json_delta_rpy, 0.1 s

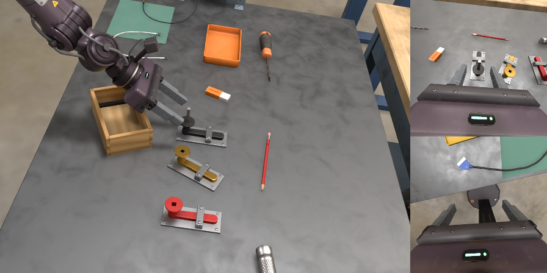R 303 53 256, 0 0 -100, 0 -100 0, 110. L 496 588 75, 81 11 -58, 14 -99 0, 55. Camera 625 -107 743, -6 69 -72, 97 22 13

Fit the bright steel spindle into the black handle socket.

{"left": {"position": {"x": -9.8, "y": -1.6, "z": 13.0}, "rotation": {"roll": 0.0, "pitch": -0.2, "yaw": 0.0}, "grip": 0.73}}
